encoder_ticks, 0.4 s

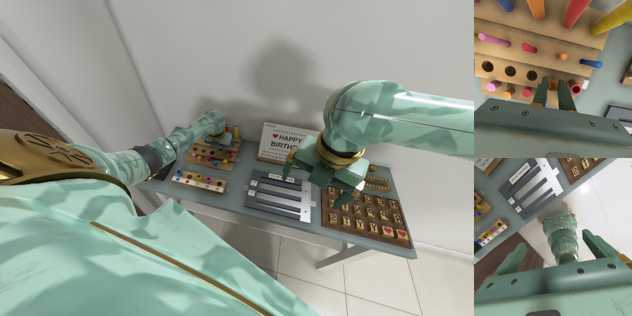R joints 100 9 -97 106 126 -99 126, 348 25 1130, 0 0 -100, 0 -100 0, 110. L joints 27 34 -21 67 61 -89 -129, 490 426 853, 16 6 -98, 36 -93 0, 20. Torso joints 458. Base. Camera 93 44 1489, 50 36 -79, 59 -81 0
3185,2150,941,3249,3477,925,3481,110,2358,2440,1809,2811,2744,1031,579,20,458,0,0,2048

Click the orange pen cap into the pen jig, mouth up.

3185,2150,941,3250,3476,925,3482,110,2314,2484,1830,2970,2814,910,693,0,458,0,0,2048
